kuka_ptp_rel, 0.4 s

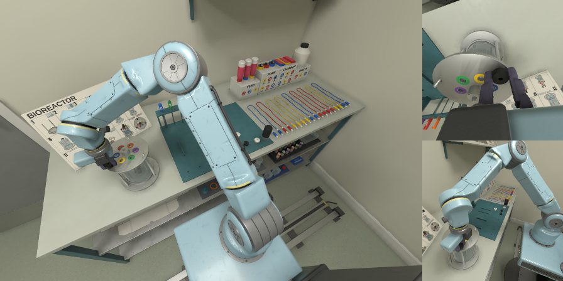R joints -4 43 56 100 -60 70 -123, 450 330 192, 0 0 -100, 2 100 0, 24. Torso joints 528. Base. Camera 8 151 710, 56 -28 -78, -45 -90 0

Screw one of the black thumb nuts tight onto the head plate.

PTP_REL {A1 -3.22, A2 -2.71, A3 -5.07, A4 0.62, A5 5.09, A6 -3.02, A7 31.47}
GRIP(0.0)
